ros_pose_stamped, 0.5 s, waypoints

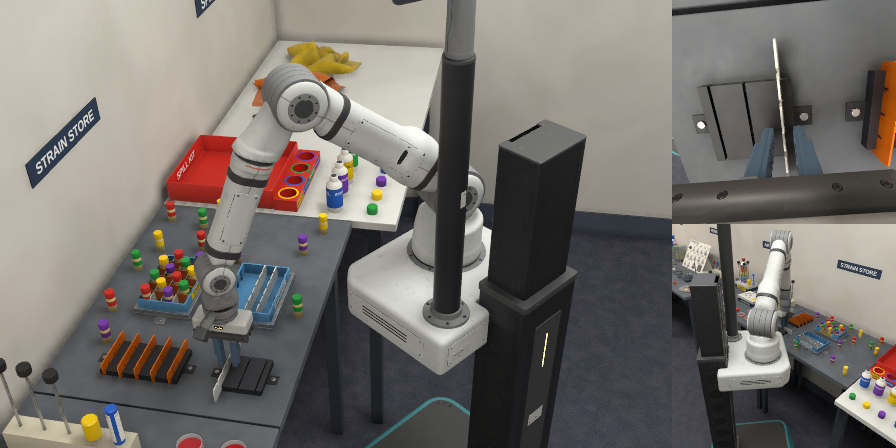R 230 459 33, 0 0 -100, 80 60 0, 20. Base. Camera -846 1051 1190, 63 -52 -57, -66 -75 -4
pose: {position: {x: 0.2298, y: 0.4593, z: 0.0328}, orientation: {x: 0.450, y: 0.893, z: 0.001, w: 0.000}}
gripper: {position: 0.0199}
base: {forward: 0.0000, left: 0.0000, turn_left: 0.000}

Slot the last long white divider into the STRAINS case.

pose: {position: {x: 0.2298, y: 0.4595, z: 0.0324}, orientation: {x: 0.450, y: 0.893, z: 0.001, w: 0.001}}
gripper: {position: 0.0011}
